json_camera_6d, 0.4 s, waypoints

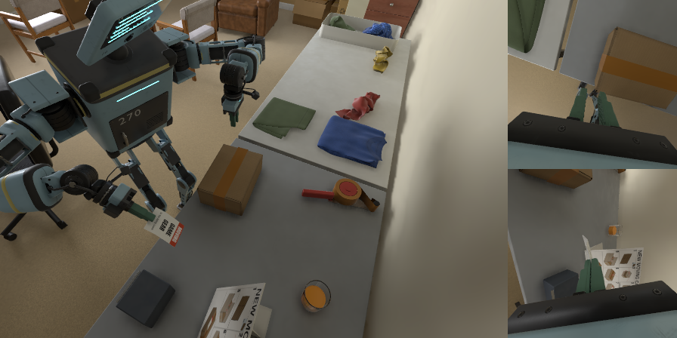R -307 144 734, 75 56 34, 62 -44 -64, 0. L -80 -197 1028, -3 63 77, -29 74 -61, 21. Base. Camera 905, 3 -63 -78
{"right": {"position": [-0.307, 0.144, 0.734], "rotation": [0.207, -0.700, 0.683, 0.623, -0.444, -0.644], "gripper": 0.000}, "left": {"position": [-0.080, -0.197, 1.028], "rotation": [0.957, 0.238, -0.163, -0.288, 0.738, -0.611], "gripper": 0.021}, "base": [0.000, 0.000, 0.000]}

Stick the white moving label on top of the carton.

{"right": {"position": [-0.253, 0.088, 0.783], "rotation": [-0.208, -0.745, 0.634, 0.671, -0.580, -0.461], "gripper": 0.000}, "left": {"position": [-0.079, -0.197, 1.028], "rotation": [0.957, 0.238, -0.163, -0.288, 0.737, -0.611], "gripper": 0.021}, "base": [0.000, 0.000, 0.000]}
